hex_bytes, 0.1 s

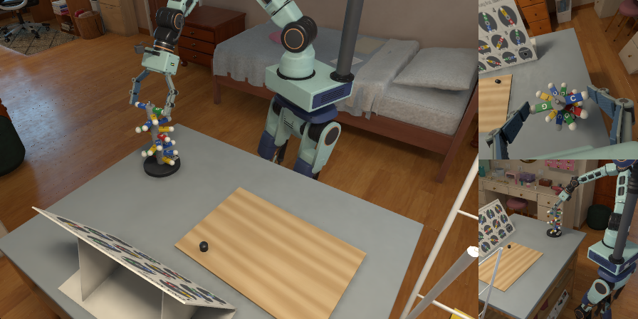R -298 558 963, -29 84 -46, -86 -1 51, 127. Base. Camera 1641, -1 63 78, 100 2 0

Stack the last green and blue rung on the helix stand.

8048017F97AB7FF87C306800800800
